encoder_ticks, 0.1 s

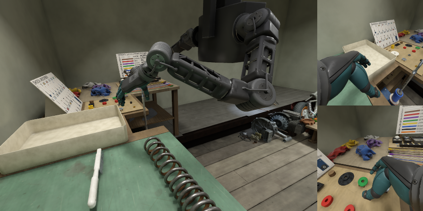R joints 25 67 -46 104 12 -74 145, 567 -488 891, 61 3 -79, 4 -100 0, 39, tips 15 9 124, 15 84 125, 6 43 74, -10 41 66. L joints 31 27 -17 99 59 -79 16, 579 145 1002, -16 -47 -87, -94 34 0, 84, tips 15 3 124, 21 -96 126, 4 -96 126, -12 -97 122. Torso joints 373. Base. Camera 703 733 1182, -33 -88 -35, -92 38 -7
2336,2805,1526,3227,2189,1205,3695,39,15,9,124,15,84,125,6,43,74,-10,41,66,2401,2353,1856,3176,2718,1152,2235,84,15,3,124,21,-96,126,4,-96,126,-12,-97,122,373,0,0,2048

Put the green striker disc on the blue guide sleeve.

2339,2796,1532,3203,2185,1198,3698,39,15,9,124,15,84,125,6,44,73,-10,41,66,2401,2353,1856,3175,2718,1152,2235,84,15,3,124,21,-97,126,4,-96,126,-12,-97,122,373,0,0,2048
